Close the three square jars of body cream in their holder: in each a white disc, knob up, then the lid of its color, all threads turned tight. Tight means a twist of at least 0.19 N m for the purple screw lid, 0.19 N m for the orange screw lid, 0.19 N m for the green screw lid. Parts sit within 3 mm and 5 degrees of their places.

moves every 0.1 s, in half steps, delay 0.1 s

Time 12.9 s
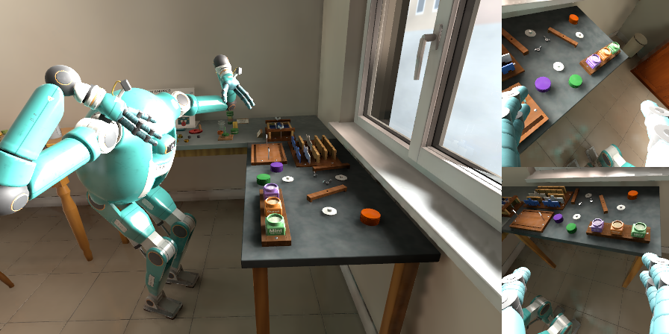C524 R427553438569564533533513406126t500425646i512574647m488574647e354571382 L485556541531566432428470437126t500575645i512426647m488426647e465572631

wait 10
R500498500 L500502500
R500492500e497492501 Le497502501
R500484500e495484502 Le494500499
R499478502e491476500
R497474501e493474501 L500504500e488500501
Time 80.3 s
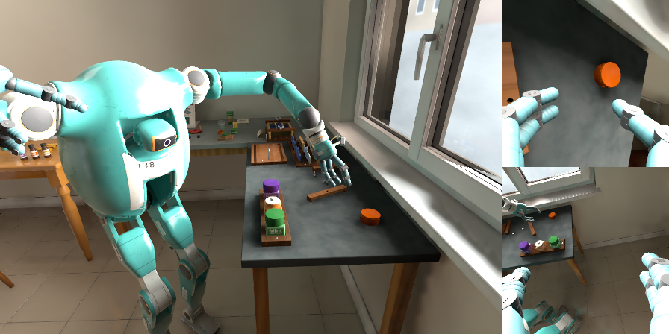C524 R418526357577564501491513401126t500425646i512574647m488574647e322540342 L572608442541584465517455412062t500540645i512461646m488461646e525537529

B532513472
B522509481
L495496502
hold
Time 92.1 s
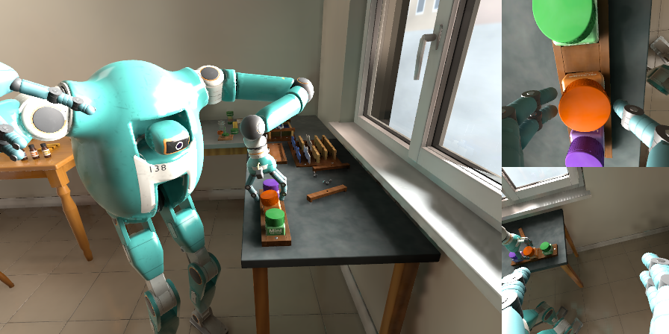C524 R422526352577564497485513402126t500425646i512574647m488574647e324540344 L509613436517598500402517498065t500542646i512460647m488459647e543542495

L500502500482398501500
L501500498482398501500
L501500498482400501500e496518505
L502500501482400501500
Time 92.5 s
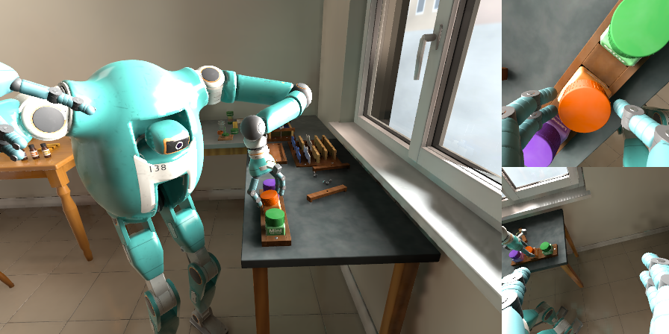C524 R422526352577564497485513402126t500425646i512574647m488574647e324540344 L510613435517599500431512429065t500542646i512460647m488459647e542547497

L502500501482400501500
L502500501483400499500
L502500501483400499500
L500500500480398500500
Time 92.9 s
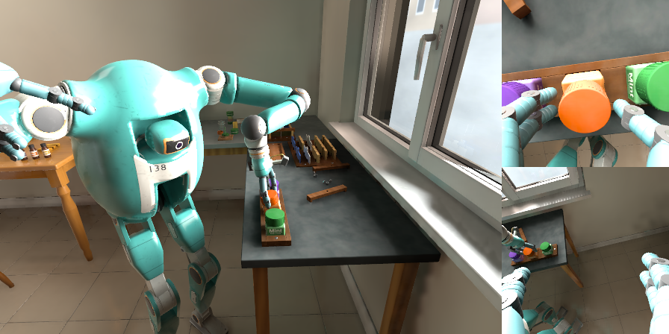C524 R422526352577564497485513402126t500425646i512574647m488574647e324540344 L510613436517598500498500400065t500542646i512460647m488459647e541553498

L502500501480400500500
L502500501482404501500e494522504
L500500500487420501500
L500500500491440500500
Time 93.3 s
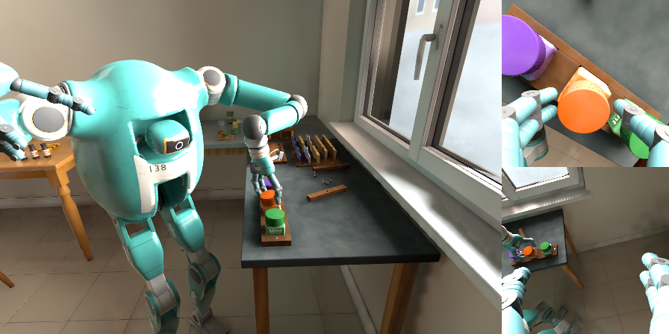C524 R422526352576564497485513402126t500425646i512574647m488574647e325540343 L510613436517598499565488425065t500542646i512460647m488459647e539558500

L500500500494466499500
hold
L500500500
hold
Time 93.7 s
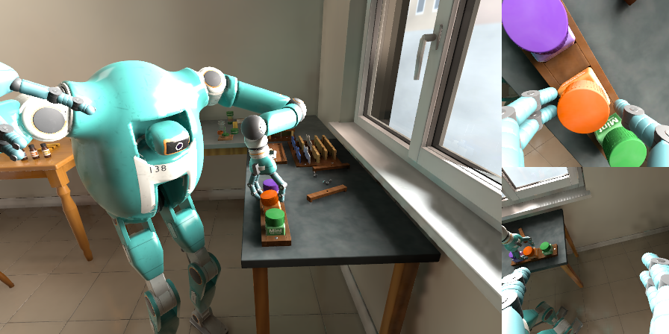C524 R422526352577564497485513402126t500425646i512574647m488574647e325540343 L510613436518598500579486441065t500542646i512460647m488459647e539559500

Lt500496500i500504500m500504500
L498500499500500496500t500488500i500512500m500512500
L496498500499500493500t500488500i500512500m500512500
L496500500500502496500t500489500i500511500m500512500
Lt500496499i500502499m500503499
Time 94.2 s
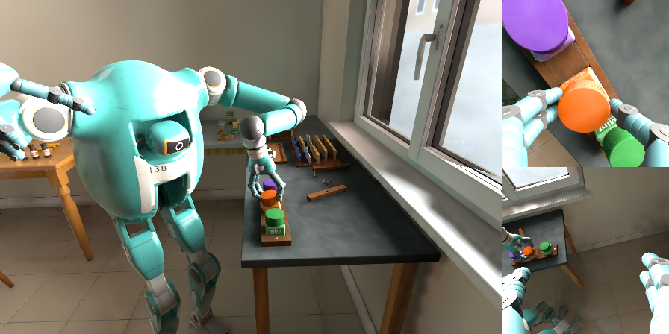C524 R422526352577564497485513402126t500425646i512574647m488574647e325540343 L510613436521598499578483440049t500534646i512468647m488467647e538560499

L502500501501500503500t500487496i500507497m500508497
L504500500501500507500t500479493i500514496m500514496
L506500501501500512500m500515496
L506502501500500515500t500478494i500518496m500519496
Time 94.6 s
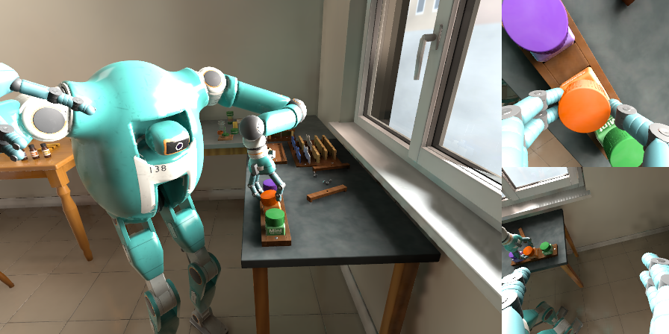C524 R422526352577564497485513402126t500425646i512574647m488574647e325540343 L510613436516599500579487440047t500532645i512468646m488466647e539559500

L508502501501502518500
L508502501501502518500
L507502499500500515500
L506502501500500511500
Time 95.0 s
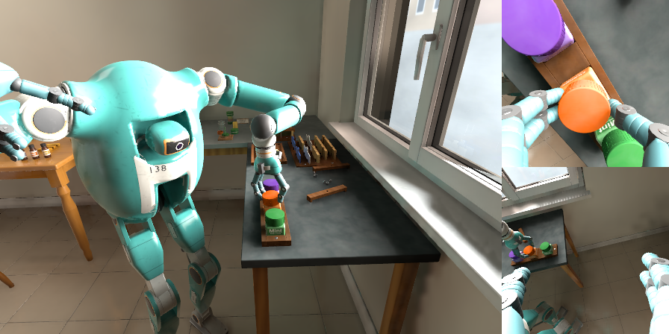C524 R422526352577564497485513402126t500425646i512574647m488574647e325540343 L512614436505600500580496440047t500532645i512468646m488467647e539557505

L504502500500500509500
L502502501
hold
hold
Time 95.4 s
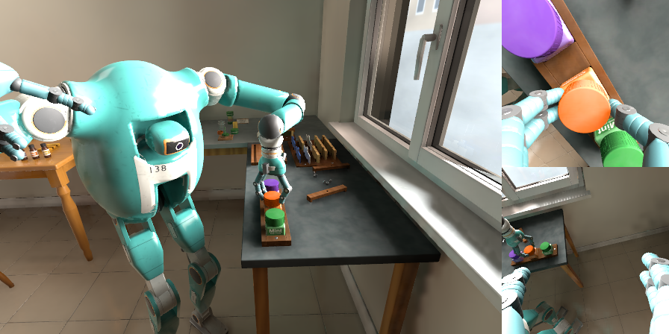C524 R422526352577564497485513402126t500425646i512574647m488574647e325540343 L513614436500600500580500440047t500532645i512468646m488467647e539556506

L498500499500532500500t500476492i500519495m500520495
L498502499500564500500t500474492i500520495m500521495
L498502499500586500500t500474491
L493502497500598500500m500522494
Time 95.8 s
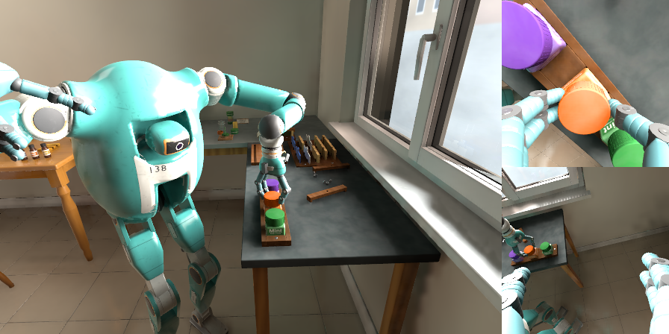C524 R423526352576564497485513402126t500425646i512574647m488574647e325540343 L513615436500600499552499415046t500532645i512469646m488468647e539554506

L495502498503604499500
L497502501502608501500i500521495m500520495
L505500502500608500500i500523494m500516496e505474498
L508502501499606497500i500525494m500511498
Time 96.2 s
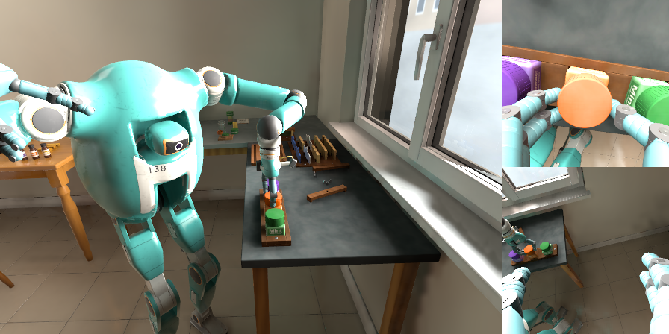C524 R422526352577564497485513402126t500425646i512574647m488574647e324540343 L511614436499600501489500401042t500531644i512466646m488476645e540550504

L510506498499606497500i500527493m500505499
L507508494498606499500t500483495i500530492m500502500
L508508491498604499500i500525495m500505499
L508510486497606501500t500490497m500504499
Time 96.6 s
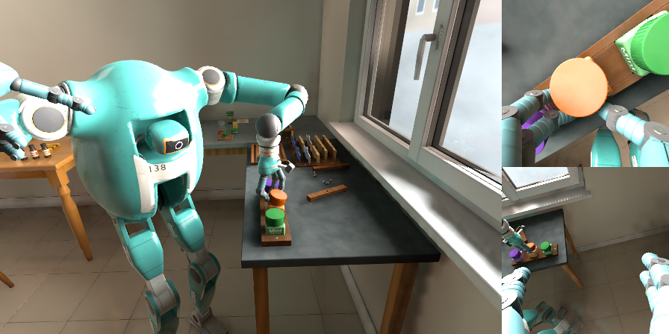C524 R422526353577564497485513402126t500425646i512574647m488574647e324540344 L511614438500600501424501436025t500517641i512465646m488483643e541546505

L505510483497606501500t500495499i500521497m500501500
L504508486497606501500t500497499i500521497m500497501
L502512490499608502500t500497500i500520497m500495502
L501514487497610501500m500494502e504488491
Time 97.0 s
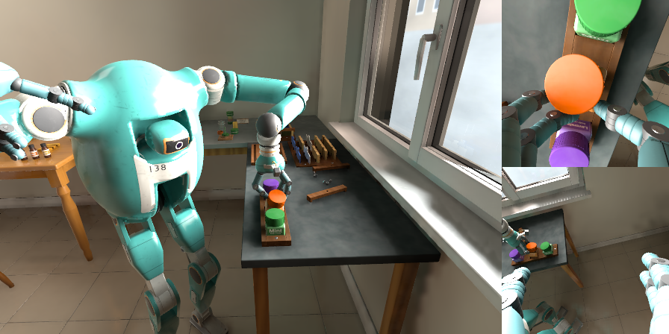C524 R422526352577564497485513402126t500425646i512574647m488574647e324540344 L512613438501600501400501505032t500522642i512458647m488486642e542543504

L500512489499610502500t500490497
L501510492501608503500t500484495i500526496m500497502
L493510497503608503500t500488497i500527496m500497503
L486512498502606505500t500493498i500528495
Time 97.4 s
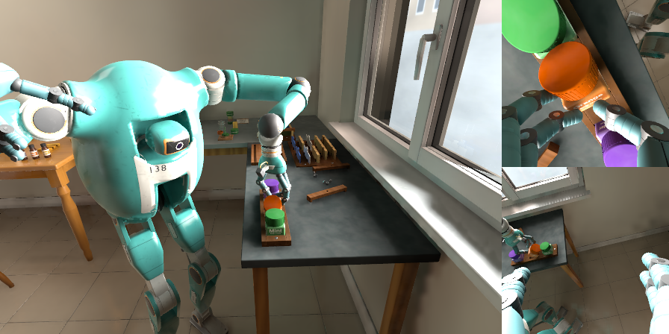C524 R423526352576564497485513402126t500425646i512574647m488574647e325540343 L515614436503600500431502573020t500514640i512461646m488492639e543540504

L475512498501584507500t500514505i500515500m500482507
L490498498500480500500i500517500m500480507
Li500519500m500489504
Li500519499m500497501
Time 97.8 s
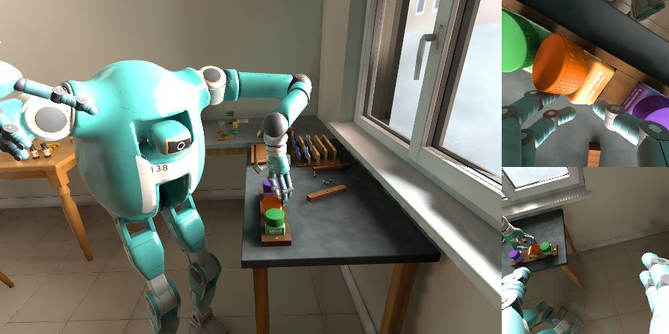C524 R423526352576565497485513402126t500425646i512574647m488574647e324540343 L517613436504600499444503583035t500523644i512467647m488475647e543539504

Li500517498
Li500518497m500501499
Li500517496
hold
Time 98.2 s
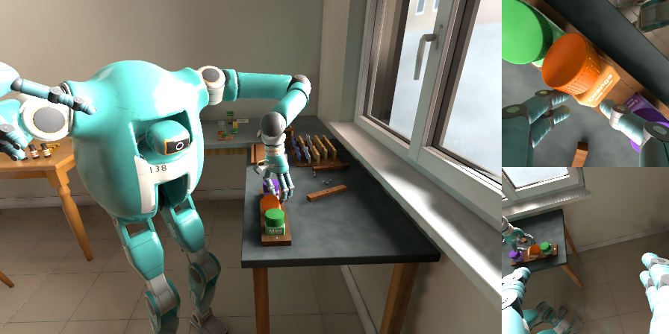C524 R423526352576564497485513402126t500425646i512574647m488574647e324540343 L517613436505600499444504583034t500526645i512475647m488475647e543539504

L491506505
hold
hold
Lt500501500i500510498m500499500
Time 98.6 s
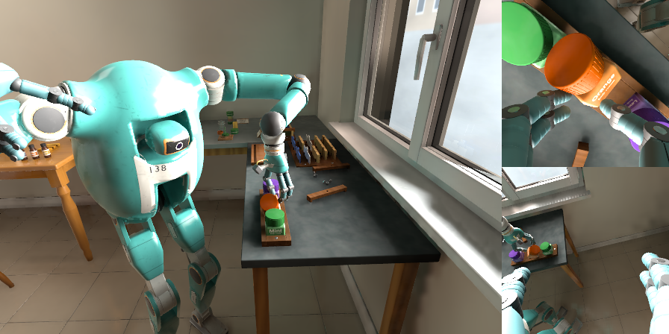C524 R423526352576564497485513402126t500425646i512574647m488574647e324540343 L517612436505600498445504583033t500526645i512476646m488475646e542539504

Lt500510500i500500499m500490500
Lt500518500i500489500m500482500
Lt500517500i500485500m500483500
L495506502502498501500i500485500
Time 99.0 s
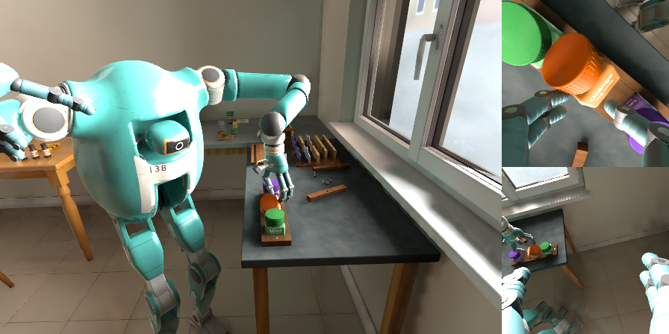C524 R422526352576564497485513402126t500425646i512574647m488574647e325540343 L516613436504600499445503583055t500538645i512469646m488463647e542539504

Li500488500
Li500490500
Li500497500
hold
